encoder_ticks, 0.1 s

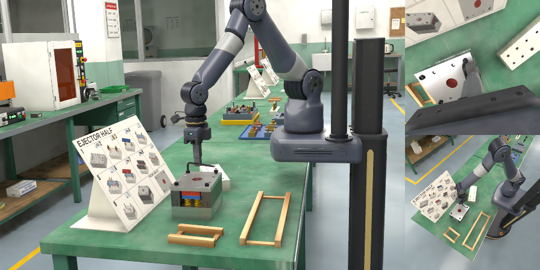R joints -46 47 88 -1 46 51, 384 330 138, 0 -2 -100, -8 -100 1, 0. Torso joints 592. Base. Camera 4 1713 531, 25 -95 -21, -97 -24 -5
1525,2580,3046,2036,2572,2634,0,592,0,0,2048

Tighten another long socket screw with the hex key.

1528,2553,3063,2029,2567,2644,0,592,0,0,2049
